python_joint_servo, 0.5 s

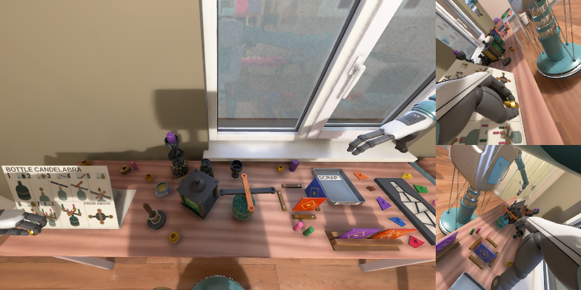R joints 86 58 -59 42 108 -115 -101, 458 -494 314, -7 3 -100, -6 100 4, 96, tips 15 -36 106, 21 130 107, 4 130 108. L joints 27 82 -52 50 140 -79 -123, 298 610 116, 0 0 -100, -32 95 0, 15, tips 15 -31 124, 21 -61 125, 4 -61 125. Torso joints 311. Base. Head 0 44. Camera 149 0 650, 72 0 -69, 0 -100 0
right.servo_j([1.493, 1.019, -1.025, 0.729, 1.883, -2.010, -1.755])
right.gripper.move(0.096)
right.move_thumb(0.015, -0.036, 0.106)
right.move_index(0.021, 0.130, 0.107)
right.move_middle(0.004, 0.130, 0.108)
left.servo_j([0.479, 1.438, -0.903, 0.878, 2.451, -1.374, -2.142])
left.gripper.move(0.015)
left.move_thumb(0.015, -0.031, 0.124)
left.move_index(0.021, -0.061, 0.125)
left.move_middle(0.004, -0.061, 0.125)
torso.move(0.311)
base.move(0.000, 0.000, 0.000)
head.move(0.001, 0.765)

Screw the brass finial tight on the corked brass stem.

right.servo_j([1.338, 1.127, -0.983, 1.010, 1.983, -1.885, -1.656])
right.move_thumb(0.015, -0.026, 0.114)
right.move_index(0.021, 0.119, 0.116)
right.move_middle(0.004, 0.120, 0.117)
left.servo_j([0.532, 1.563, -1.057, 1.160, 2.551, -1.195, -2.062])
left.gripper.move(0.001)
left.move_thumb(0.017, -0.047, 0.119)
left.move_index(0.021, -0.050, 0.122)
left.move_middle(0.004, -0.057, 0.123)
